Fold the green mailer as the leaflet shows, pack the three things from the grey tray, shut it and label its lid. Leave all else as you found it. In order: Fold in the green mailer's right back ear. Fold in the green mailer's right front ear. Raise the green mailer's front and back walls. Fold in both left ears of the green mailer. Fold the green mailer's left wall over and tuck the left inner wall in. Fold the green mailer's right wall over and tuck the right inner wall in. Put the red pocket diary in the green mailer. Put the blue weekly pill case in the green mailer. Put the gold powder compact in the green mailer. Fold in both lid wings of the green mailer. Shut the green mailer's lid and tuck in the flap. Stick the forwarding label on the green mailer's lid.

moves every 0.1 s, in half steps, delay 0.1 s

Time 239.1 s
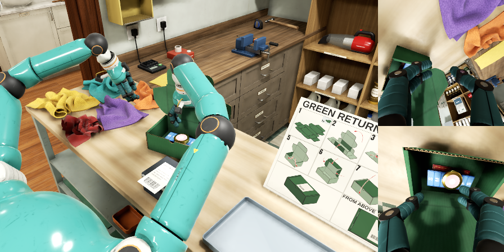C533 R496643473506598518403501526068t500457645i512543646m488542647e509601394 L443627505535588531489471595035t500527645i512475646m488475646e354599463

R570454444518448490500 L520496520506510502500e524494502
R570454446518446490500 L518496520506510502500e524492502
R576458458516446486500 L522496520506512504500
R582462478516444482500 L520496522506512504500
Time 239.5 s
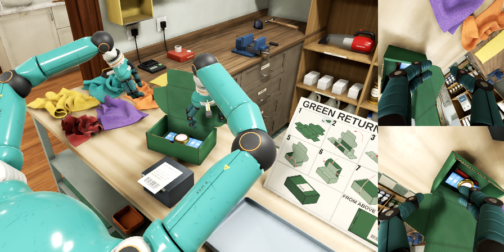C533 R511633462504594534401509487068t500457645i512542647m488542647e528598375 L447627509536588532498466594035t500527645i512475646m488475646e359598464

R582470510514446476500 L520496522506510504500
R582476536512452472500 L520496522506510502500
R580480550510454470500e490504520 L520496520506512502500
R574484550510458470500e488504522 L518496518506510502500
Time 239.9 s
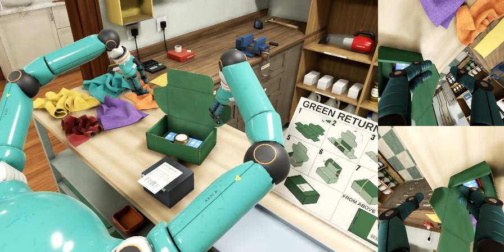C533 R529627465505589544416528453068t500457645i512542647m488542647e533600369 L452626514537587533507463593035t500527645i512475646m488475646e365599464

R546490530508474480500 L512498510504506502500
R518496510502490492500
hold
hold
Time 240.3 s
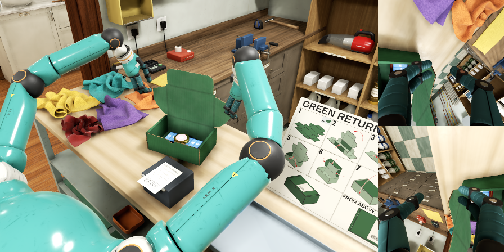C533 R538625471508587548429539441068t500457645i512542647m488542647e532601373 L454626516537587533511461591035t500527645i512475646m488475646e368599465

hold
hold
R488506506t500509501i500492500m500492500 L510504494500498500500
R478510512502502502500t500512501i500488500m500488500 L518508488498496498500
R472514514t500512500i500488500m500488500 L522512484498496498500
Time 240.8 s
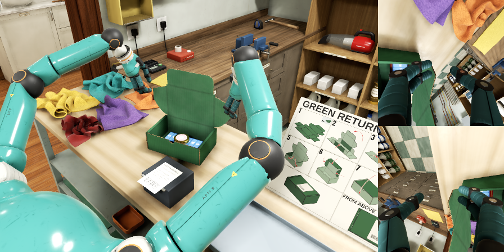C533 R537625471508587549429539442065t500458645i512541647m488541647e531601373 L455626515537587533510461591035t500527645i512475646m488475646e369599465

R474512514500502502500t500504500i500497500m500497500 L520512484
R474512514500504502500t500508498i500494499m500494499 L520512484500496500500
R474512514t500503500i500497500m500496500 L520512486498496498500
R474514514500502502500t500504500i500495500m500495500 L522512484498496498500e510496498
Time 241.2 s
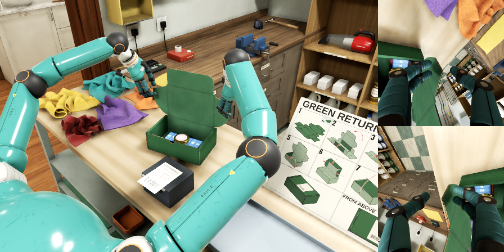C533 R531628474508587549427538444044t500470645i512531646m488531647e530602375 L459628512537587534507461592035t500527645i512475646m488475646e371599465

R474512514500502504500t500505499i500496499m500496499 L522512484498496498500e512494498
R474512514t500515495i500488497m500489497 L522512484498496498500
R476512514500506504500t500503500i500498500m500497500 L518512486498492498500
R482506510502524514500t500495502i500502501m500502501 L514506488490476492500
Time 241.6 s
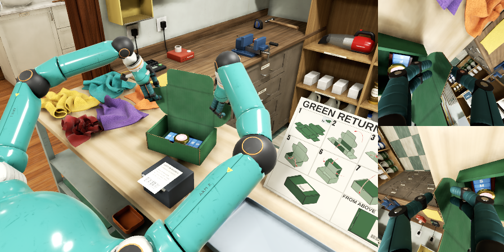C533 R525631477507587549425537445029t500478644i512524645m488523645e529603378 L464631508537587533504463593035t500527645i512475646m488475646e373599465

R488498502504544524500e494492500 L510498490482458482500
R490494498504552530500e494488498 L508494490478448478500
R488494498504554530500 L504494490478446478500
R488494498504554530500 L504492490478446480500e502488494
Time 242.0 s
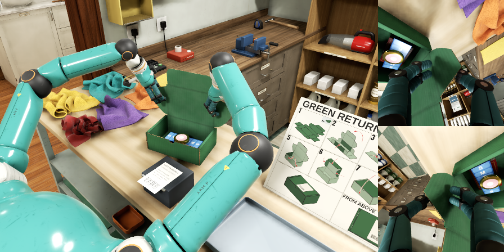C533 R522631478507587549409525468034t500474645i512525646m488525646e527602379 L466631506537587534475474593035t500527645i512475646m488475646e375599464

R490496496504554530500 L502494490476446480500e500490494
R490494494506552530500 L502494488476448478500e498492496
R490494492506554532500 L500496486478448478500t500499500e494492496
R488492492504554532500 L500494484478446478500e494490494
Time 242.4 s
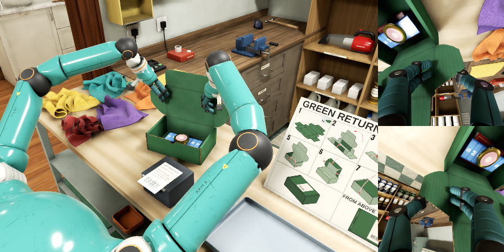C533 R520630477507587549400504507036t500473646i512525646m488527647e527600378 L467630504537587533438496578036t500527646i512475646m488474646e375597463

R484494490504554530500t500501500 L502494480478446478500
R474494490504552530500m500498500 L506494474478448480500m500501500
R464494492504548528500 L512494466480452480500
R456496496504534520500 L522496462486466486500
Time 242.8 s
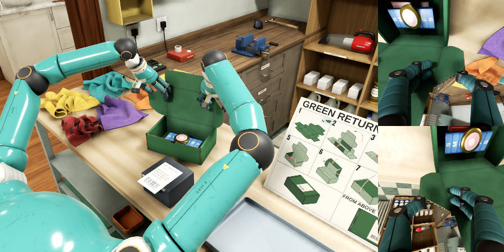C533 R516628475507587549412482545036t500472646i512525646m488525646e527599377 L467628499536587534414518548036t500527646i512475646m488475646e375595462

R450498502502520512500t500503499 L530498462490480492500t500497499
R450500512500510506500t500504499e478488516 L538500466494490496500t500495499
R458500516t500505499m500501500e476488518 L536500474
R494500502500494498500t500505499 L506500496502506502500t500494499
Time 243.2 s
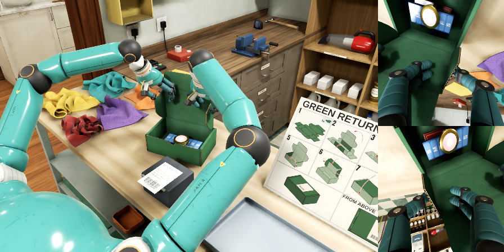C533 R507628476507587549424473560037t500471646i512525646m488525647e524597379 L473628492536587534408527529038t500529646i512475646m488475646e379593461

R530500488500484492500 L474500518506516504500
R552502486498470484500t500505499 L460502534514530510500t500495499e462506508
R552506492496460478500 L464504538518540516500e470506506
R534504498498472484500t500502499 L478504526512528512500t500499499
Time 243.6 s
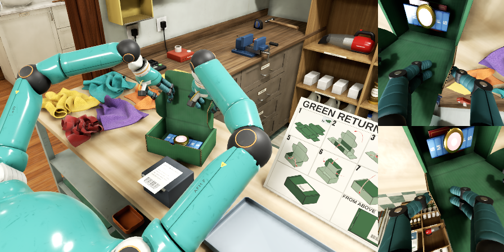C533 R510628475507587549417478551034t500475645i512525646m488525647e526597377 L470628495537587534411522541033t500525645i512475646m488475646e376594462

R512502500t500498500 L492504510t500502500
R502500500 L498500502t500503501
Rt500497501
R502494498500498500500t500494501i500504501m500504500 L500494500500502502500t500497500i500504500m500504500
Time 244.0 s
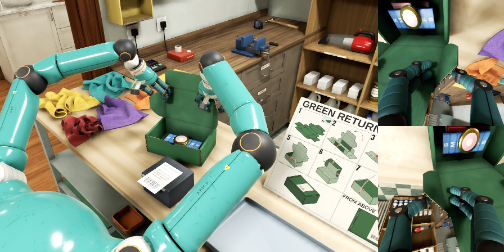C533 R515629474507587549410485540034t500475645i512525646m488525647e528598376 L467629498537587534416515553033t500525645i512475646m488475646e373594462

R514460492500494500500t500491500i500508500m500508500 L494464494506510506500i500503499m500503499
R530428480500492504500t500493500i500507500m500507500 L488432490514522514500t500489497i500508498m500508498
R554440462500506520500 L488428498524546528500t500498500i500501500m500501500e524484488
R574476452500526538500e532506456 L492450510532566542500t500493498i500506499m500506499
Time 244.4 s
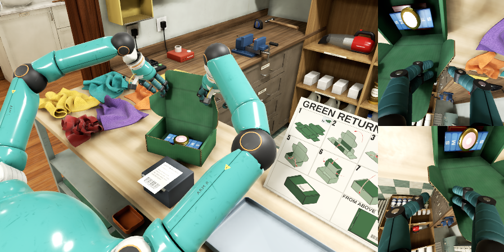C533 R518621473504587549408483537047t500467645i512531647m488532647e528597375 L465621497535587535420508560025t500521645i512478646m488479646e374592461

R582508458498540548500 L498470518536576548500t500504501i500499501m500499501
R570520472496548550500 L500476518536578548500
R546530500490550546500 L498480520536578548500m500497501
R528536526484552544500 L502482520536578548500t500502501
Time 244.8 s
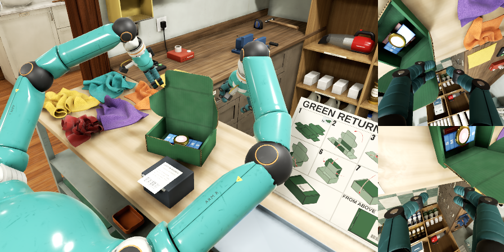C533 R533620464489586550431458558050t500466645i512533646m488533647e534600367 L464613500527588540465470589023t500520645i512480646m488481646e381590459

R514544544478552542500 L516484512536576546500e524488488
R510544546480548536500 L532486502532566542500e532488484
R504528530486532522500 L556490484520542526500e552490480
R502510510496512508500 L576496470508516510500e570496474
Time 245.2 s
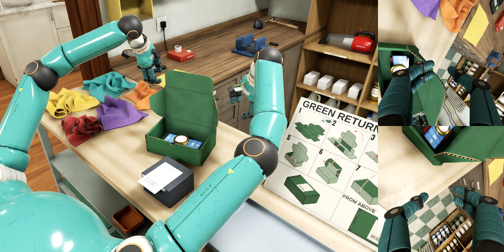C533 R537628471480588543472452583050t500466645i512533646m488533647e529604379 L467609503523584548528447580026t500522645i512479646m488479646e387588457

L586498460e580498466
L580498462e578502462
L548498478
L516500494
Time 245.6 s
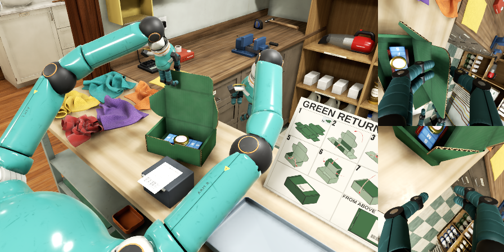C533 R538630472479588543479453586050t500466645i512533646m488533647e528604381 L484609495522584549536446576026t500522645i512479646m488479646e403588450

L500500500500500498500
hold
R502500500
hold
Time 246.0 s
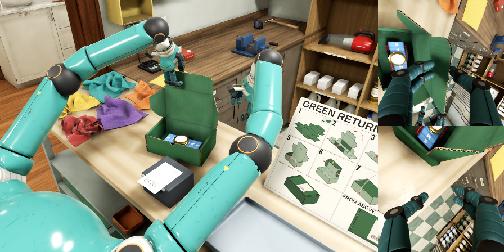C533 R537630472479588543478453586050t500466645i512533646m488533647e528605381 L486609494523584550535445576026t500522645i512479646m488479646e405588449

hold
Lt500496500i500503500m500504500
Lt500495500i500504500
Lt500495500i500504500m500504500
Lt500495500i500504500m500504500
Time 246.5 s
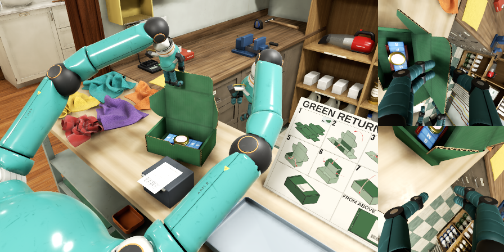C533 R538630472479588543478453586050t500466645i512533646m488533647e527605381 L486609494523584549535445576021t500519645i512481646m488482646e405588449

Lt500495500i500504500m500504500
Lt500495500i500504500m500504500
Lt500495500i500504500m500505500
Lt500495500i500504500m500505500
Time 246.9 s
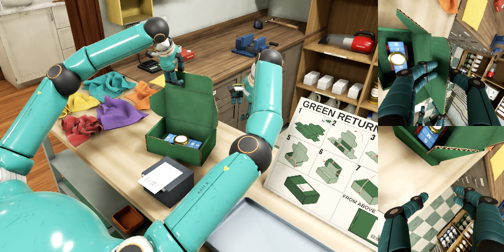C533 R537630472479588543478453586050t500466645i512533646m488533647e527605381 L486609494523584549535445576011t500513646i512486646m488486646e405588449

Lt500497500i500504500m500505500
Lt500495498i500503499m500503499
Lt500485492i500511495m500511494
Lt500476486i500518491m500519490
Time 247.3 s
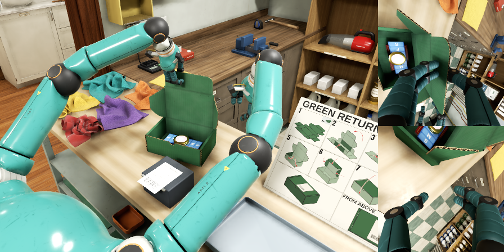C533 R537630472479588543478453586050t500466645i512533646m488533647e527605381 L486609494523584549535446576006t500511646i512488647m488488647e405588449

L498500500502500498500t500475485i500520490m500521489
L494502488514500494500t500477486i500520490m500521490
L488506472526500488500e440496528
L482512464534500486500t500478487e436508536
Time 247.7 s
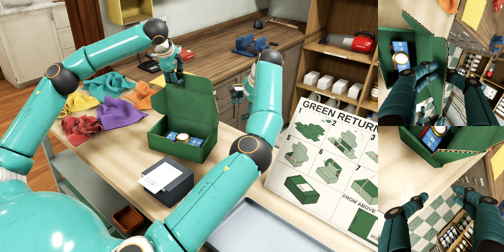C533 R538630472479588543478453586050t500466645i512533646m488533647e527605381 L486609494524582552535442574000t500506644i512490645m488490646e402588450

L480518462536500482500e444520536
L482524462540500482500e452516526
L484532462540500482500
L486540466540500482500
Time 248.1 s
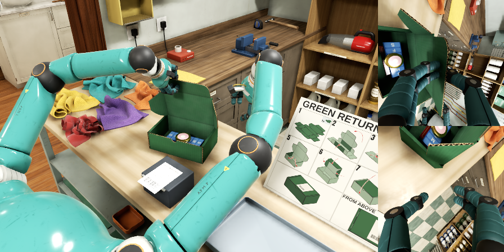C533 R538630472479588543479453586050t500466645i512533646m488533647e527605381 L482612486533561572526421555000t500507644i512491645m488490646e390590457

L488548474542500482500
L492554482542500482500
L496558488542500482500
L498548492534500486500
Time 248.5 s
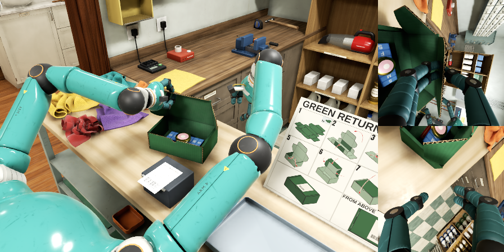C533 R537630472479588543478453586050t500466645i512533646m488533647e527605381 L479618480540530587512405527000t500506644i512492645m488492645e387593459

hold
L502512500
hold
hold
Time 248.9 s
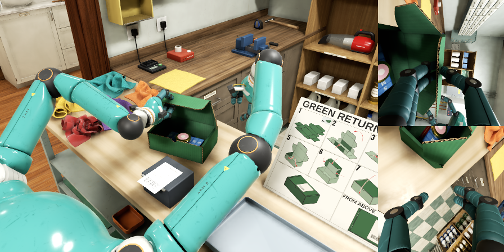C533 R537630472479588543478453586050t500466645i512533646m488533647e527605381 L478623479542513590505401512000t500505643i512492645m488492646e389596461

L502518500500500502500t500489495i500509496m500510496
L500526498t500499500i500501500m500501500
L500532496t500501500i500499500m500499500
L500532498498500504500t500502500i500497500m500497500
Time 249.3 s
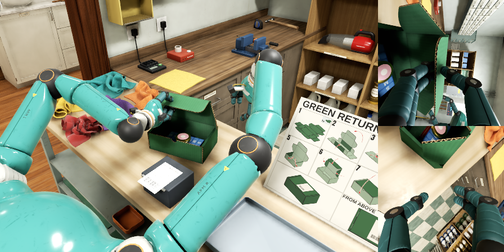C533 R537630472479588543478453586050t500466645i512533646m488533647e527605381 L478625478542512590505401512000t500508644i512491646m488491646e390597461

L502532500496500504500t500501499i500496500m500496500
L502534502496500504500t500506499i500491500m500491500
L502534502494500504500t500516499i500483501m500484500e506506502
L502534502494500506500t500521499i500481501m500481501
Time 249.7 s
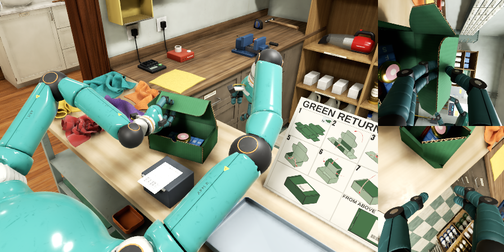C533 R537630472479588543478453586050t500466645i512533646m488533647e527605381 L478631478543514589506401513018t500519646i512485646m488485646e391599462

L502532504494500506500t500518498i500485501m500485501
L504532508492500506500t500512498i500492500m500491500
L506530510490500506500
L504528510490498506500t500497500
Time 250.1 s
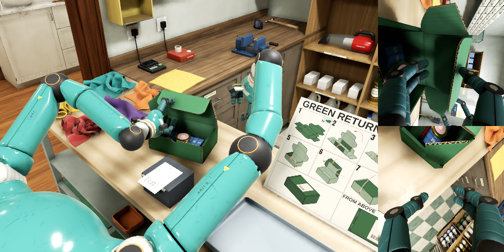C533 R537630472479588543478453586050t500466645i512533646m488533647e527605381 L478636478543520588508402518061t500546644i512468647m488468647e392601463

L504520508t500492500i500499500
L502512504t500489500
L500508504498500504500t500487500
Lt500487500
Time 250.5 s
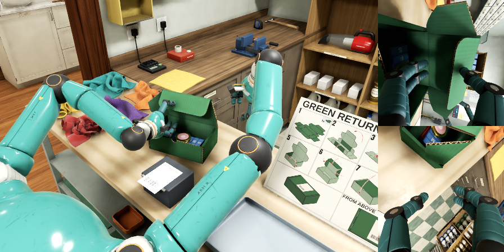C533 R537630472479588543478453586050t500466645i512533646m488533647e527605381 L479639479542523588509403521060t500544644i512467647m488467646e392602463

Lt500487500
Lt500489500
Lt500491500
Lt500493500
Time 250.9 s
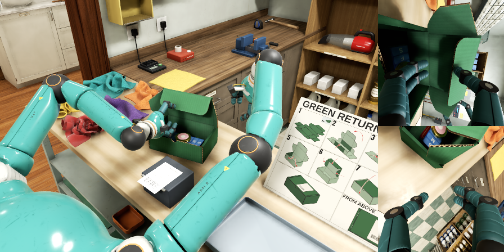C533 R537630472479588543478453586050t500466645i512533646m488533647e527605381 L479639479542523588509403521049t500533645i512467647m488467646e392602463

hold
Lt500497500
hold
Lt500499500
L500490502500498502500t500499500
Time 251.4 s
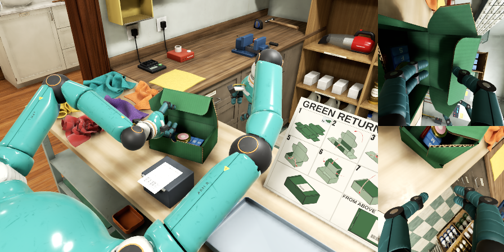C533 R537630472479588543478453586050t500466645i512533646m488533647e527605381 L479639479542523588509403521047t500531645i512467647m488467646e392602463

L498466500504498500500t500500501
L500448502502500500500
L502442506496500504500t500501500
L504442512488500506500
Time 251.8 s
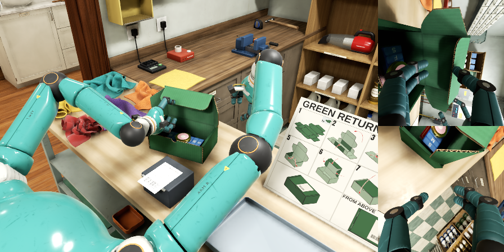C533 R538630472479588543478453586050t500466645i512533646m488533647e527605381 L479633479542522588509402520048t500532646i512467647m488467646e390600462

L508444518482500508500t500501499
L486452500480498504500t500501500e472468488
L448464466482496498500t500501500
L424470464470486480500t500501500
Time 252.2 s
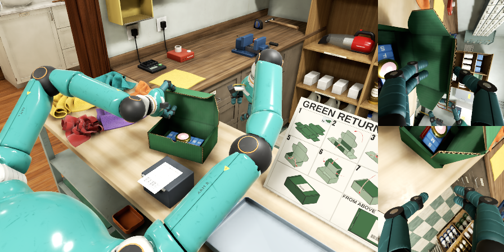C533 R538630472479588543478453586050t500466645i512533646m488533647e527605381 L478622481540534585513406531049t500533645i512467647m488467646e386593460

L422476496446472460500t500501500
L430478524428464450500
L438480538420462446500
L442480542420460444500e422522508
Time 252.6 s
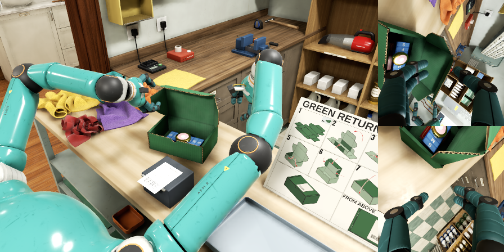C533 R537630472479588543478453586050t500466645i512533646m488533647e527605381 L462616478537554576484423562050t500534646i512467647m488467646e371593462

L442482542422460444500e422524504
L446486544424458446500e430528502
L452494550424454450500e444530502
L464506560426446456500e466526504
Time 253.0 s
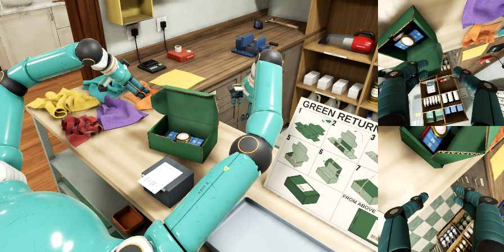C533 R537630472479588543478453586050t500466645i512533646m488533647e528605381 L450613487545574549441484579050t500534646i512467647m488467646e355599463

L480522570430438464500
L494534574432432472500
L504544576432428478500
L520554570430428486500
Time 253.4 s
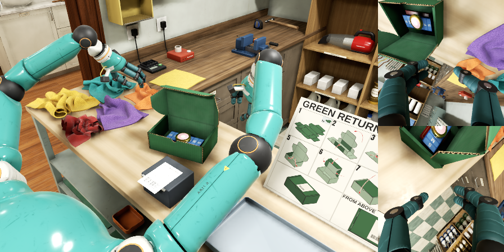C533 R537630472479588543478453586050t500466645i512533646m488533647e527605381 L445617501550582528416538538050t500534646i512467647m488467646e352604465

L542564556426432496500
L542552534444452502500
L522526514476478502500
L502504504
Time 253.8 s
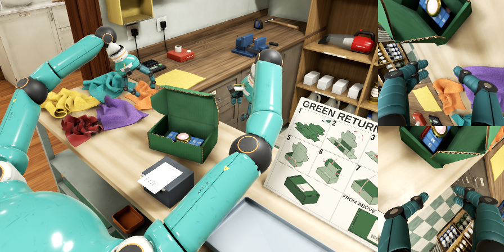C533 R538630472479588543478453586050t500466645i512533646m488533647e527605381 L452629512544589507414545475050t500534646i512467647m488467646e369607468

hold
hold
hold
L502500500
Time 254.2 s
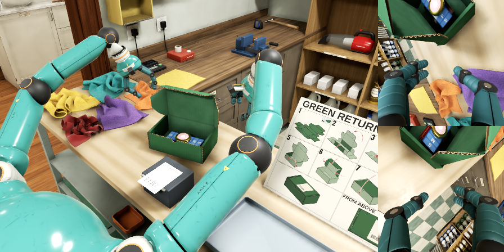C533 R537630472479588543478453586050t500466645i512533646m488533647e527604381 L452630512544589507415544472050t500534646i512467647m488467646e370607468

hold
hold
R496500502 L504500500e500492496
R480500512502502498500 L522500494502494496500
R460502522506504498500 L542500486506490494500
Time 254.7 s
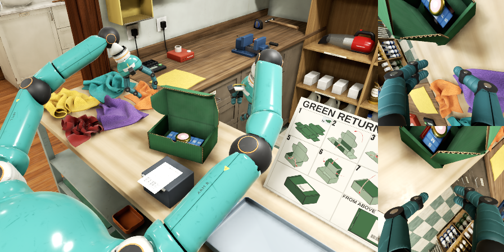C533 R537630472479588543479453586050t500466645i512533646m488533647e527605381 L453630512544589507415544472050t500534646i512467647m488467646e370607468

R448502526508504498500 L550500484506488492500
R450504526508504498500e500490492 L552500484506486492500
R450502526508504498500e498492494 L552500484506486492500
R452500524508504498500e498496498 L548500482506486492500
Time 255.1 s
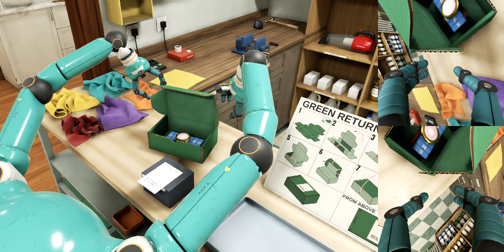C533 R528630478482586548480449584050t500466645i512533646m488533647e528604380 L463630509548587515420550467050t500534646i512467647m488467646e373606468

R462502512504510502500 L532502482500486492500
R472502502500514508500 L518502480494484494500
R476502496498516510500 L512502480490484496500
R476502496498516510500 L514500480490484496500
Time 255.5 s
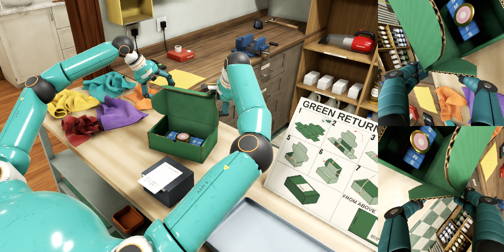C533 R519630481484584551487447584050t500466645i512533646m488533647e528603379 L470630505550584520427553458050t500534646i512467647m488467646e375605468

R476500498496514510500 L514500480492484496500
R476500496498512508500 L512500478494486496500
R478502484506508502500 L502502472502492494500
R482504470514504494500 L490506466512498492500
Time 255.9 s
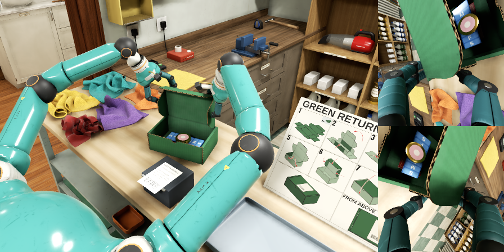C533 R514631480484584551499448585051t500465646i512533646m488533647e528602378 L473630501550584521433552447051t500535646i512467647m488467646e376605467

R482508464520498486500 L484510462522504492500
R480514464524494482500 L486514462530506492500
R480520466526492480500e530498438 L486520462532506492500e452496494
R480522466526494480500e524498444 L486522464532506494500
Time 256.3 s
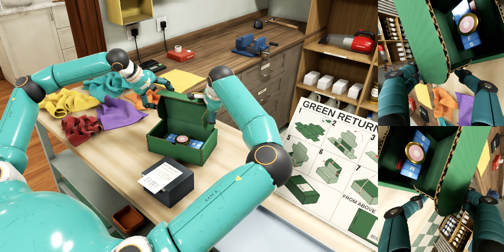C533 R511632474492577563494437577051t500466645i512534646m488533647e535602366 L470631494555577533436564457050t500534646i512467647m488467646e366605468

R480524466526494480500e522504450 L486522466532506494500
R482526470526494480500t500501500i500497500e520508456 L488526468532504494500
R484532474524496480500 L490532470532504494500
R484534474524498480500 L492532472530504494500i500501500
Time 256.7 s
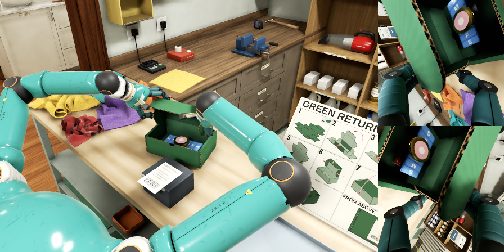C533 R507636467500564577480425563052t500466645i512535647m488533647e540602355 L467636487560564549438575476051t500534646i512466647m488467646e358605467

R484534476524498480500i500496500 L492534474530502494500
R486532478522498482500 L492532476528502494500
R492520488514498490500 L496518484516502496500
L498506496506500498500t500499499
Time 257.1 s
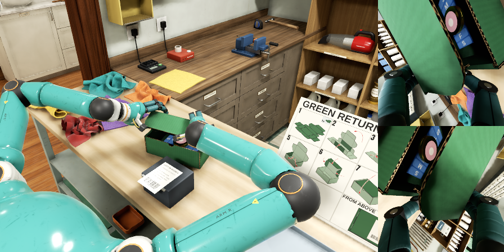C533 R504643462507549587467419548051t500466646i512534647m488533647e543607351 L466642482563549560442581496051t500534646i512466647m488467646e356609468

R500502500i500496500
hold
Ri500496499
hold
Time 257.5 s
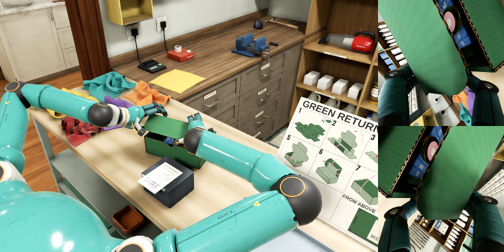C533 R503644461507547588466418546051t500466646i512534647m488533647e544608351 L465643481564546561443582498051t500535645i512466647m488467646e356610468

Ri500495499 L496488502t500509500i500491499m500491500
L490466508t500520500i500480499m500483500
L486450512t500529499i500475500m500476500
L484446514t500521499i500482500
